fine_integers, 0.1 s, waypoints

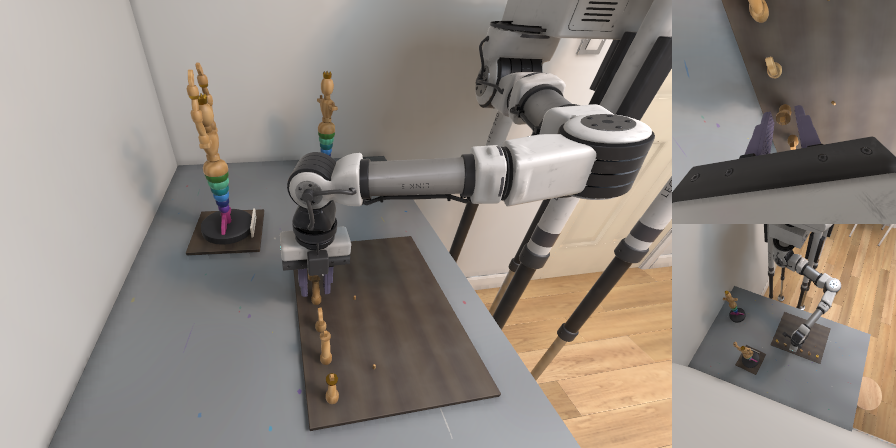R 665 296 45, 0 0 -100, -100 -8 0, 31. Base. Camera 679 697 495, -9 -79 -60, -100 9 3
66469,29572,4516,23086,-21235,28,3060,0,0,0

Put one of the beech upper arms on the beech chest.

66437,29546,3165,23052,-21279,26,3063,0,12,5
